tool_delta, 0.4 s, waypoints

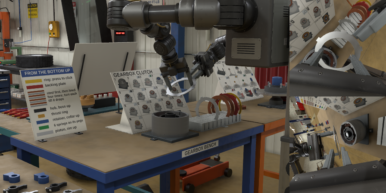R 214 197 1833, -62 50 -60, 36 86 35, 22. L 158 232 1781, 36 87 35, 91 -25 -32, 87. Camera 1268, 0 16 99, 100 0 0

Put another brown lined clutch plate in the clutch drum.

R499539444473500499500 L477487502505481519523
